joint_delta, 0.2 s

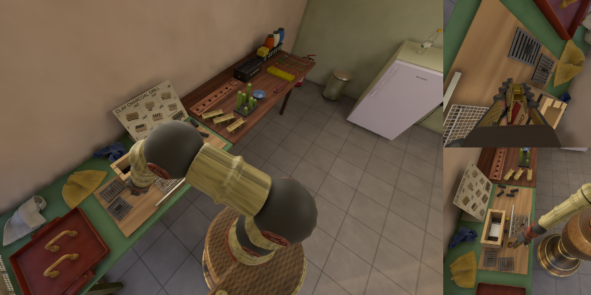R joints -24 -2 67 86 -64 -3 -41, 568 254 98, 44 25 -86, 65 57 50, 16. Torso joints 246. Base. Camera 31 146 947, 44 -38 -81, -66 -76 0

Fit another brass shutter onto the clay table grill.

R490477538468463536453491 B500500500
